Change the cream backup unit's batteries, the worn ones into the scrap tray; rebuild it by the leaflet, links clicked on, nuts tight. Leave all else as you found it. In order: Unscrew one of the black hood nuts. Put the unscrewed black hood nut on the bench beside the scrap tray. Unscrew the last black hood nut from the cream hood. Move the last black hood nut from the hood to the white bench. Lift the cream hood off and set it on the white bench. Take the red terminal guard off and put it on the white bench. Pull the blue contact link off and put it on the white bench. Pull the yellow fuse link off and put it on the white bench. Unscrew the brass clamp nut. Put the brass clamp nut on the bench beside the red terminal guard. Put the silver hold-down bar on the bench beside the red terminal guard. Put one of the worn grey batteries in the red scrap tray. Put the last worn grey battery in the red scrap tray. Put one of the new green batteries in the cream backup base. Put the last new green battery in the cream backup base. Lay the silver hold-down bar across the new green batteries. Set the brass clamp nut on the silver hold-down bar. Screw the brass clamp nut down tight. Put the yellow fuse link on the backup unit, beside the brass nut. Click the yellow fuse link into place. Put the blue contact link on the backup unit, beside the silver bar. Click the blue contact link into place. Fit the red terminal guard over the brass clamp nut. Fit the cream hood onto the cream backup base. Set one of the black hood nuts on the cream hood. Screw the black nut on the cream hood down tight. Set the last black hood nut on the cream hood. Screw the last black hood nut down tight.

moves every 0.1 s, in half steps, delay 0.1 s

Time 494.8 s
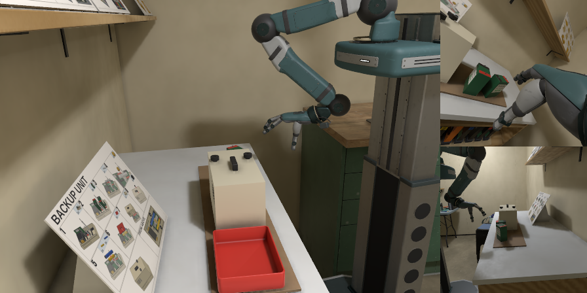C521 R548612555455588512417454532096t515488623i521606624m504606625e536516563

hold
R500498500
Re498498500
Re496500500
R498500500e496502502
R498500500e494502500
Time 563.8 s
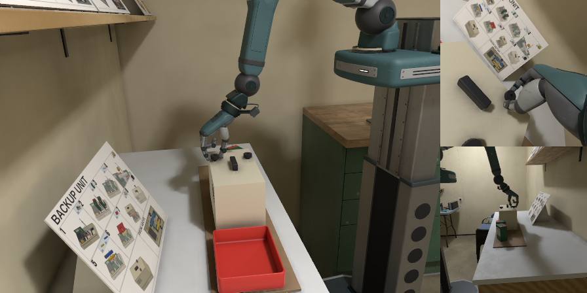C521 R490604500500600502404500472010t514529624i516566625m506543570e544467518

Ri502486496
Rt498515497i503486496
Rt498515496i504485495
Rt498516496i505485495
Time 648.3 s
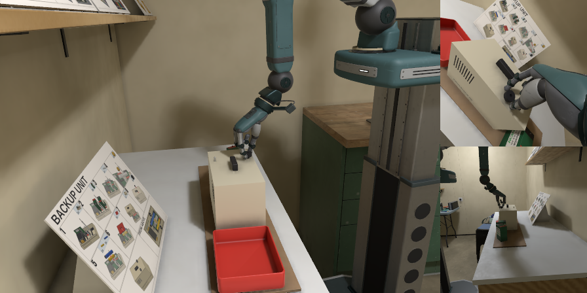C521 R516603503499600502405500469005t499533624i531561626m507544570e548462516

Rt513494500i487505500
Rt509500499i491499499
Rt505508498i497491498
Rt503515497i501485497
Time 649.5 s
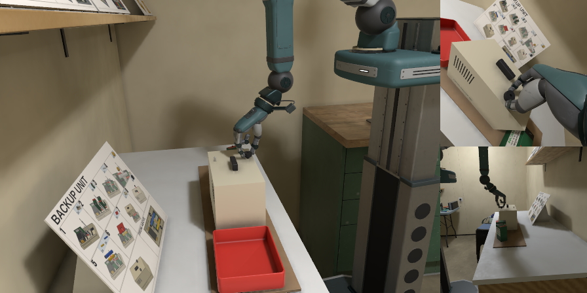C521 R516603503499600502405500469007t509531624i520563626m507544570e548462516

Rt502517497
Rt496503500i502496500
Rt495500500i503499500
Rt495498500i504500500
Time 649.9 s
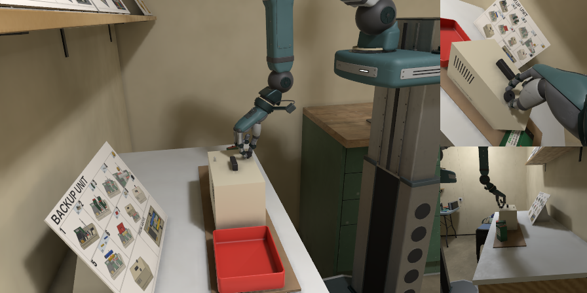C521 R516603503499600502405500469003t503535624i527560626m507544570e548462516

Rt498497500i502502500
Rt504494500i496505500
Rt511493500i490507500
Rt514493500i487506500
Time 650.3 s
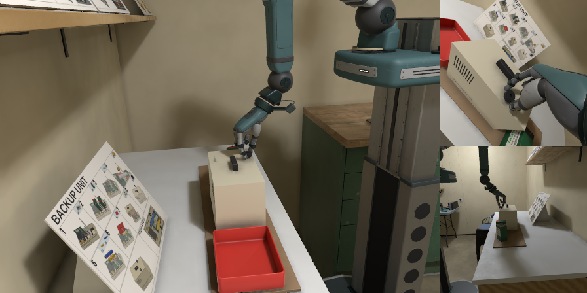C521 R516603503499600502405500469007t500532625i529562626m507544570e548462516

Rt511497499i490502499
Rt506505499i495495499
Rt503513497i499487497
Rt502516497i501484497
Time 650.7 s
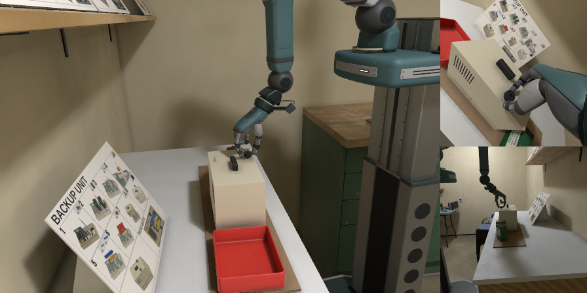C521 R516603503499600502405500469013t514527624i516566625m507544570e548462516

Rt498514497i502485496
hold
Rt498514496i504485495
Rt498515496i504485495
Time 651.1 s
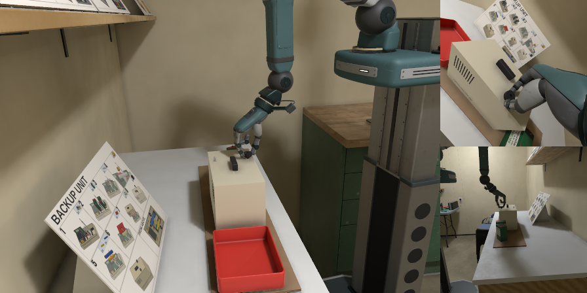C521 R516603503499600502405500468009t513530624i516564626m507544570e548462516

Rt497516496i504485495
Rt498517497i503484496
Rt499517497i502484495
Rt501517497i501484495
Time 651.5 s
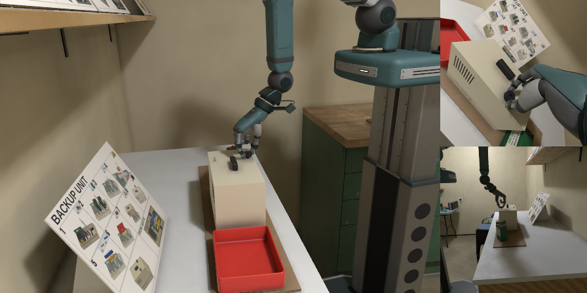C521 R516603503499600502405500469007t508532624i522563626m507544570e548462516

Rt503517497i499484495
Rt497502500i503498500
Rt495498500i504501500
Rt496497500
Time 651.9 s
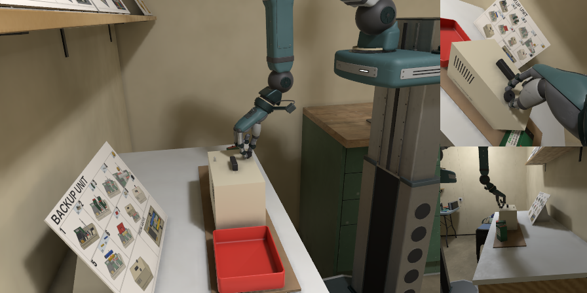C521 R516603503499600502405500469001t502536624i528560626m507544570e548462516

Rt501495500i499504500
Rt508493500i492507500
R500500500t513493500i487507500
Rt512495500i487505500
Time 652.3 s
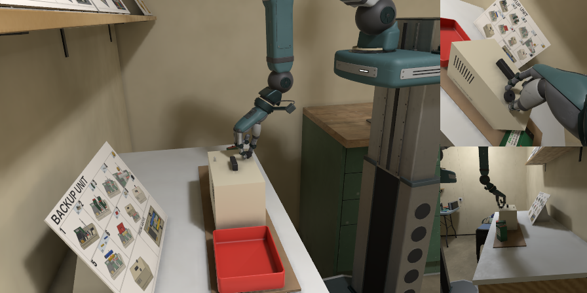C521 R516603503499600502405500469008t502531625i528564626m507544570e548462516

Rt508501499i492498499
Rt504510498i498490498
Rt502515497i501484497
Rt499514497i502484496
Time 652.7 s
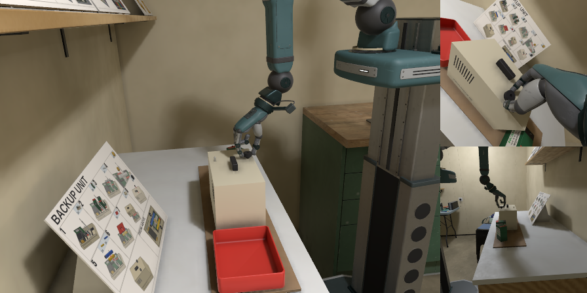C521 R516603503499600502405500469011t514529624i515566625m507544570e548462516

hold
Rt498514496i503485495
Ri504485495
Rt498515496
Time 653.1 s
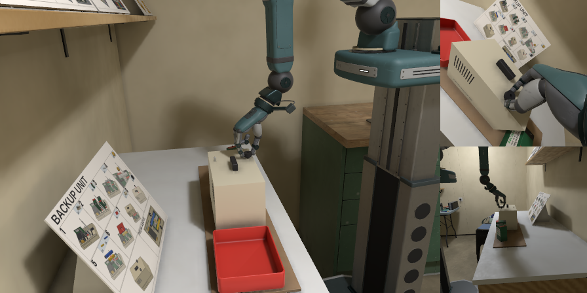C521 R516603503499600502405500468009t513530624i516564626m507544570e548462516

Rt498516496i503485495
Ri503485496
Rt500517497i503484496
Ri501484495
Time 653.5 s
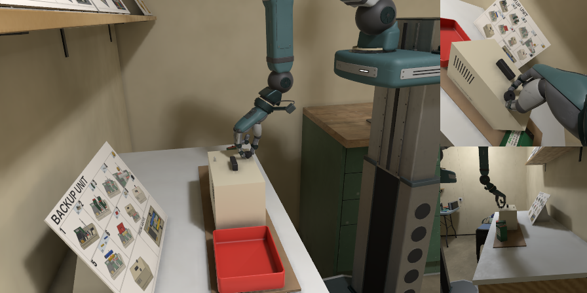C521 R516603503499600502405500469007t508531624i521563626m507544570e548462516

Rt497502500i502498499
Rt497498500i502501499
Rt497497500i503502500
Rt499496500i500503500
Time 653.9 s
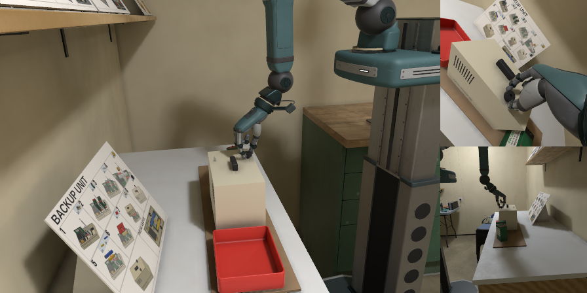C521 R516603503499600502405500469006t504532624i526563626m507544570e548462516

Rt504495500i495504500
Rt509495500i491504500
Rt511496500i489503500
Rt508500500i493500500
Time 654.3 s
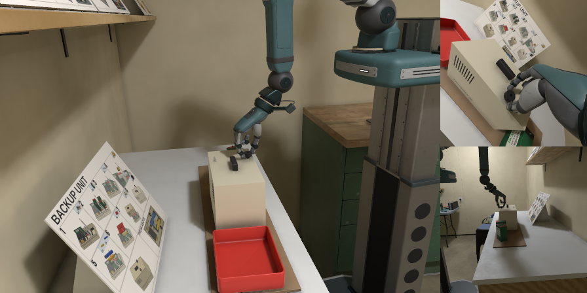C521 R516603503499600502405500469013t507527625i522567626m507544570e548462516

Rt505507499i497493499
Rt502514497i500486497
Rt502516496i502484496
Rt498514496
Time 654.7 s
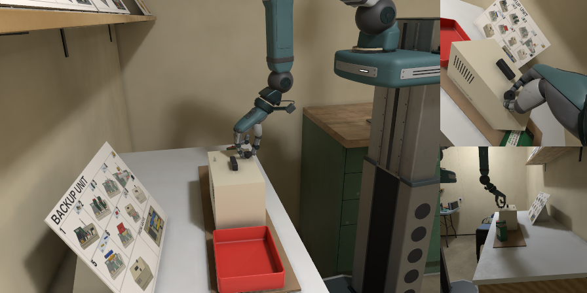C521 R516603503499600502405500469010t515530624i515564625m507544570e548462516

hold
hold
hold
Ri503486496
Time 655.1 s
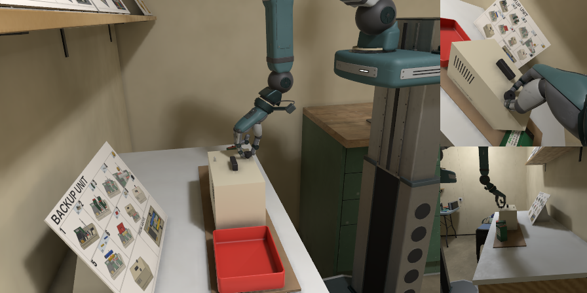C521 R516603503499600502405500469009t513530624i516564625m507544570e548462516

Rt499514497
hold
hold
Rt500514496
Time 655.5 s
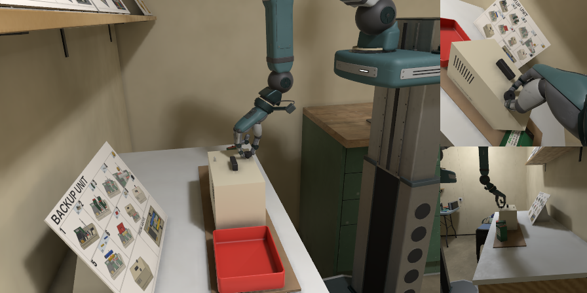C521 R516603503499600502405500469008t512531624i518564626m507544570e548462516

Rt500498500i501501500
Rt499495500i502504500
Ri501504500
Rt501497500i499503500
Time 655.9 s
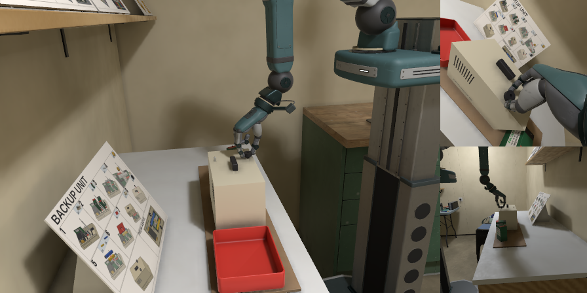C521 R516603503499600502405500469011t511529625i519566626m507544570e548462516

Rt503498500i497502500
Rt504499500i496501500
Rt503501500i497499500
Rt502505499i499494499
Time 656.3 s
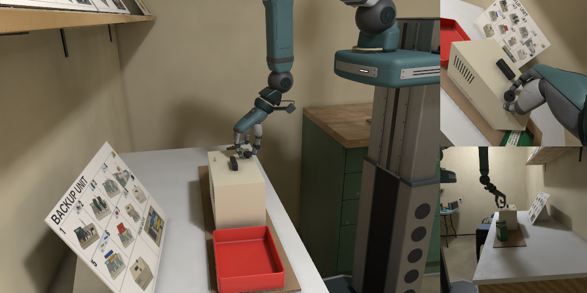C521 R516603503499600502405500469016t513525625i517569626m507544570e548462516

Rt502512498i501488498
Rt502516496i502484496
Rt498514497i502485496
hold
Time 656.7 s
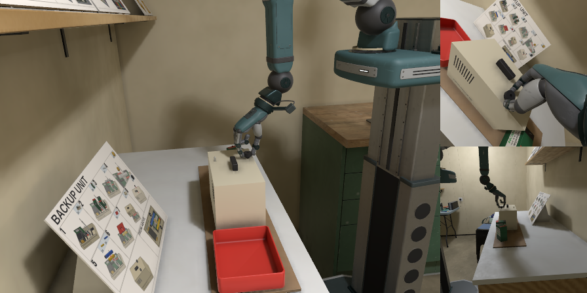C521 R515603503499600502405500469010t515530624i516565626m507544570e548462516

hold
hold
hold
Rt499513496
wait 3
Rt502512497i501487497
Rt502505499i501495499
Rt501497500i501502500
Rt500495500i501504500
hold
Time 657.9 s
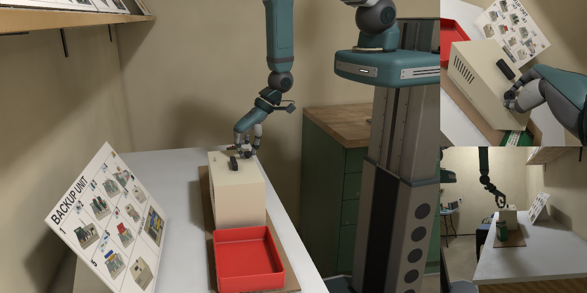C521 R516603503499600502405500469011t514529625i516566626m507544570e548462516

Rt500498500i499502500
Rt501499500
hold
Rm500500501
Rm499500502
hold
Rt500501500i499499500m500500502
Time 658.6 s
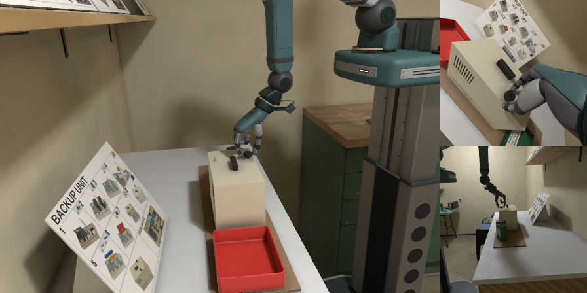C521 R516603503499600502405500469016t515525624i516569626m506544571e548462516

Rm500500502
Rt500505500i500493500m500500503
Rt500505500i500493500
Rt500505500i501492499m500500501
Rt501503499i501494498
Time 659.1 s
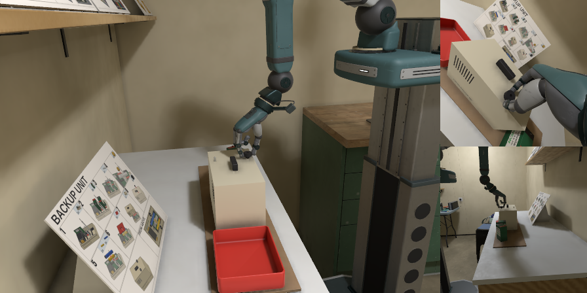C521 R515603503499600502405500469011t515528625i515565626m506544574e548462516

Rt501508498i502489497m500500498
Rt501513496i502485495m500500497
R502500500t501514496i502484495m500500497
Rt501515496i502483495m500500497
Rt502514496m500500497
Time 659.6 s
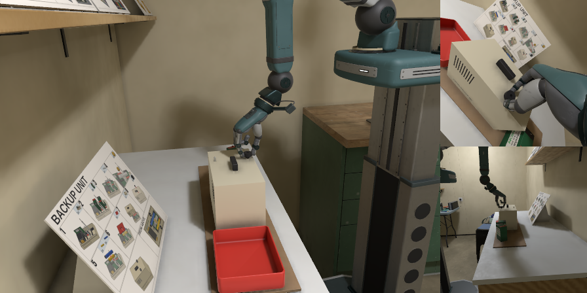C521 R515603503499600502405500468010t515529624i515564626m506544571e548463516

Rm500500497
Rm500500497
hold
R502496500m500500497
R502492500
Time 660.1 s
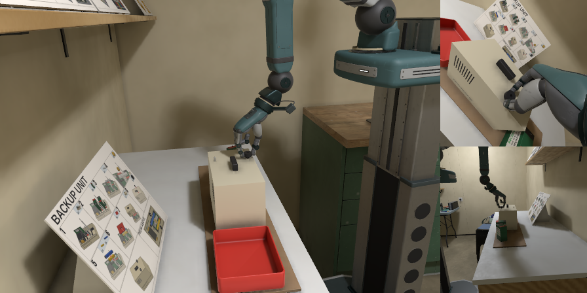C521 R515603503499600502405500468010t515530624i515564626m506544567e548463516

R502488502m500500497
R502486502
hold
Rm500501498
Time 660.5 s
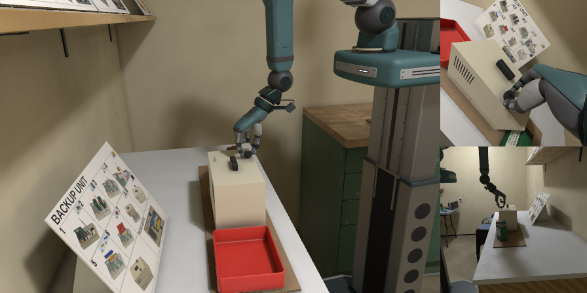C521 R516603503499600503405500468009t515530624i515565626m507544564e548462516

hold
hold
R502496500
R502498500t501510497i502487496
R502498500t501503499i501495499
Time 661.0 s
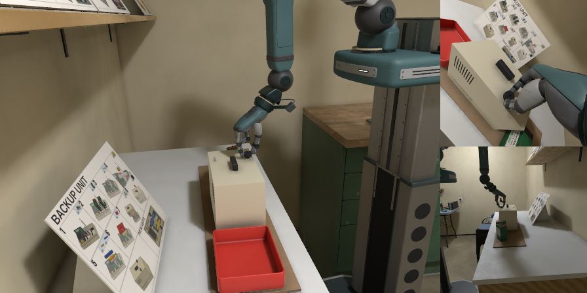C521 R516602503499600502405500468010t515530624i515565626m507545562e548462516

Rt500499500i500501500
Rt500497500i500503500
Rt500495500i500504499
Rt500492500i500506499m500499505
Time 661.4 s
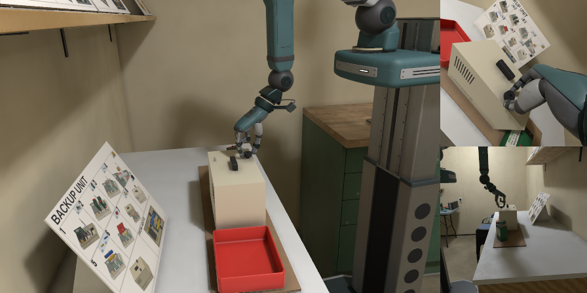C521 R516602503499600502405500468013t514528624i515568626m507545562e548462516

Rt500496500i500504499m500499506
Ri500501500m500500506
Rm500500506
Rt501500500m500500505
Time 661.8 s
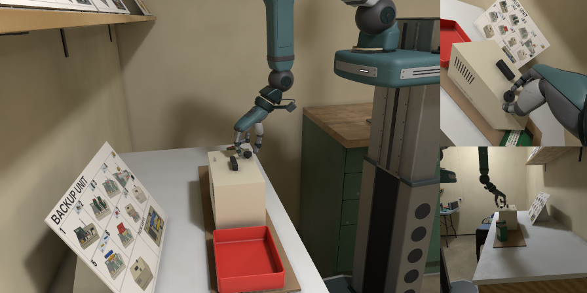C521 R516602503499600502405500468020t514523624i515572625m507545569e548462516

Ri500499500m500500502
Rm500500502
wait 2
R498504502m500499501
R498508502500502498500
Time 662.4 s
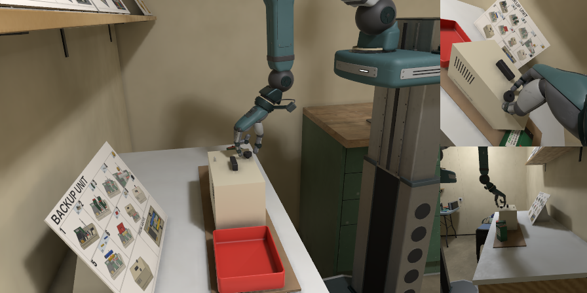C521 R516602503499600502405500468019t515523624i515571626m507544573e548462516

R498506500
R498502500500500500500
hold
hold
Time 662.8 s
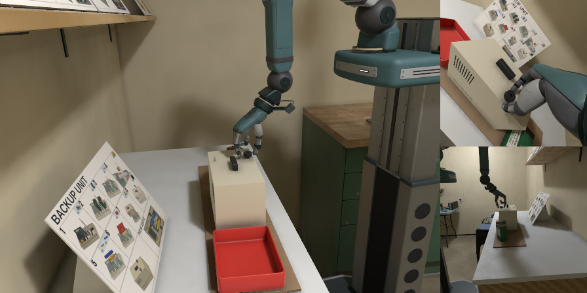C521 R515603503500600502405501469019t515523624i515571626m507543574e548462516

Rt500504501i500494500
hold
Rt500505500i500494500
Rt500506500i501493500
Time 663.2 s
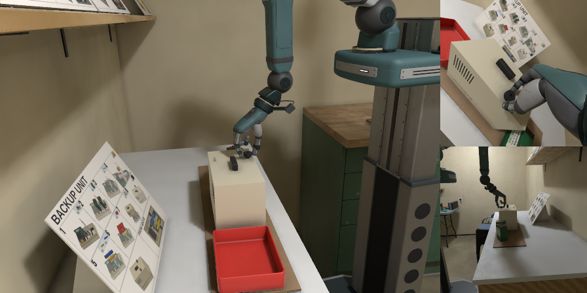C521 R515603503500600502405500469014t515526625i515566626m507543574e548463516

Rt500506500i500498500
Rt500501499i501496499
Rt500505498i501492498m500500499
Rt501509497i502487496m500500497
Rt501512497i502486496
